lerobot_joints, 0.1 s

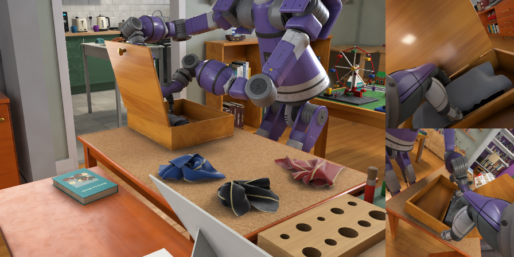R joints 61 70 -34 97 110 -85 -72, 415 -318 968, 0 -1 -100, -1 100 -1, 28, tips 15 17 125, 15 76 126, 7 43 74, -10 40 66. L joints 58 1 -65 95 -11 -90 65, 486 -108 861, 17 0 -98, -98 -1 -17, 60, tips 17 2 124, 21 -73 125, 4 -72 125, -13 -70 122. Torso joints 454. Base. Camera 1154 1093 1239, -54 -79 -30, -83 56 -1
{"right_j1.pos": 60.6, "right_j2.pos": 70.4, "right_j3.pos": -34.2, "right_j4.pos": 96.9, "right_j5.pos": 110.1, "right_j6.pos": -85.1, "right_j7.pos": -72.5, "right_grip.pos": 29, "right_thumb_x.pos": 15.0, "right_thumb_y.pos": 17.2, "right_thumb_z.pos": 124.6, "right_index_x.pos": 15.2, "right_index_y.pos": 76.3, "right_index_z.pos": 125.6, "right_middle_x.pos": 6.7, "right_middle_y.pos": 43.5, "right_middle_z.pos": 74.2, "right_ring_x.pos": -10.0, "right_ring_y.pos": 40.3, "right_ring_z.pos": 65.6, "left_j1.pos": 58.3, "left_j2.pos": 0.6, "left_j3.pos": -65.3, "left_j4.pos": 95.0, "left_j5.pos": -10.7, "left_j6.pos": -89.6, "left_j7.pos": 65.4, "left_grip.pos": 62, "left_thumb_x.pos": 16.9, "left_thumb_y.pos": 2.1, "left_thumb_z.pos": 124.0, "left_index_x.pos": 21.2, "left_index_y.pos": -73.4, "left_index_z.pos": 125.2, "left_middle_x.pos": 4.2, "left_middle_y.pos": -71.9, "left_middle_z.pos": 125.5, "left_ring_x.pos": -12.7, "left_ring_y.pos": -69.9, "left_ring_z.pos": 121.7, "t1.pos": 454.0, "forward.pos": 0.0, "left.pos": 0.0, "turn_left.pos": 0.0}

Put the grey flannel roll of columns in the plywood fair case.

{"right_j1.pos": 60.6, "right_j2.pos": 70.4, "right_j3.pos": -34.2, "right_j4.pos": 96.8, "right_j5.pos": 110.1, "right_j6.pos": -85.1, "right_j7.pos": -72.5, "right_grip.pos": 29, "right_thumb_x.pos": 14.8, "right_thumb_y.pos": 17.3, "right_thumb_z.pos": 124.6, "right_index_x.pos": 14.4, "right_index_y.pos": 76.1, "right_index_z.pos": 125.7, "right_middle_x.pos": 6.7, "right_middle_y.pos": 43.8, "right_middle_z.pos": 73.8, "right_ring_x.pos": -10.0, "right_ring_y.pos": 40.0, "right_ring_z.pos": 64.9, "left_j1.pos": 58.3, "left_j2.pos": 0.5, "left_j3.pos": -65.1, "left_j4.pos": 94.9, "left_j5.pos": -10.3, "left_j6.pos": -89.6, "left_j7.pos": 65.2, "left_grip.pos": 47, "left_thumb_x.pos": 14.3, "left_thumb_y.pos": -11.2, "left_thumb_z.pos": 125.0, "left_index_x.pos": 20.9, "left_index_y.pos": -61.6, "left_index_z.pos": 122.6, "left_middle_x.pos": 4.5, "left_middle_y.pos": -64.6, "left_middle_z.pos": 123.5, "left_ring_x.pos": -12.5, "left_ring_y.pos": -66.5, "left_ring_z.pos": 120.9, "t1.pos": 454.0, "forward.pos": 0.0, "left.pos": 0.0, "turn_left.pos": 0.0}
